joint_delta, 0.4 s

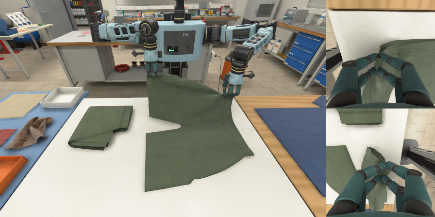R joints 108 51 -89 118 107 -97 -112, 397 -161 231, 0 1 -100, -100 0 0, 0, tips 18 6 127, 19 18 129, -19 8 132, -19 -7 132. L joints 112 56 -114 108 -80 81 48, 458 244 136, -1 0 -100, 100 0 -1, 1, tips 18 5 127, 19 -12 128, -19 -16 129, -19 0 127. Torso joints 678. Base. Camera 1107 -108 571, -78 0 -62, 1 100 -1

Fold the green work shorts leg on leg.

R508438508360495468428500t500522481i500463475m500454458r500546458 L505460506429522510466499t500477485i500536474m500540472r500466469 B500500500
